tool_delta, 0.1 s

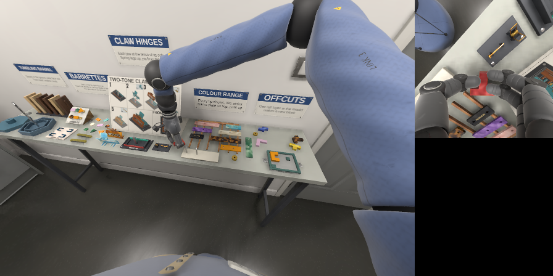R -163 517 500, -1 100 4, -55 -4 84, 10, tips 0 -18 159, 15 15 160, -15 15 160. Base. Camera 541, 0 69 72, 100 0 0

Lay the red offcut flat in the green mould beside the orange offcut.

R500500495500500500496t500502499i500498499m500498499
